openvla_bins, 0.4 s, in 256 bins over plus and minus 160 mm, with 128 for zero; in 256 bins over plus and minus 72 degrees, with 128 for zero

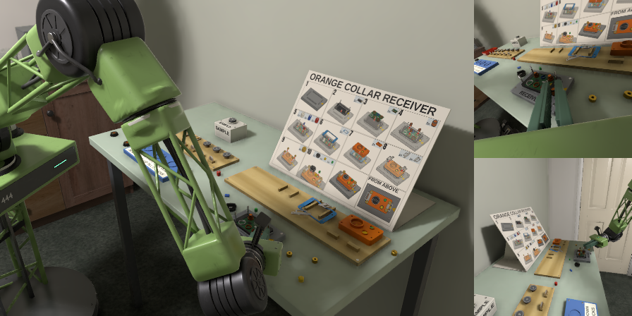R 57 159 890, 26 -22 94, 96 11 -24, 9. Camera 1410, -1 -89 -46

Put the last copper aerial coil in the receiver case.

128 136 132 128 128 128 1
